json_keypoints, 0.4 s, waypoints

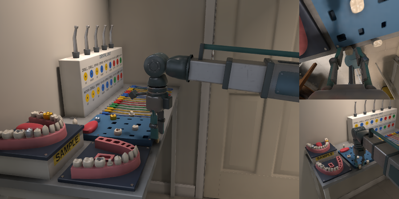R 665 -77 891, 0 0 -100, -27 -96 0, 34. Base. Camera 538 674 1241, 19 -94 -30, -98 -20 -1
{"arm": {"points": [665.8, -77.0, 1010.5, 672.3, -50.9, 890.5, 658.1, -102.6, 890.5]}, "base": [0.0, 0.0, 0.000]}

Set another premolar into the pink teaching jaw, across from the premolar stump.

{"arm": {"points": [665.7, -77.0, 1008.3, 670.5, -57.7, 888.3, 660.0, -95.9, 888.3]}}
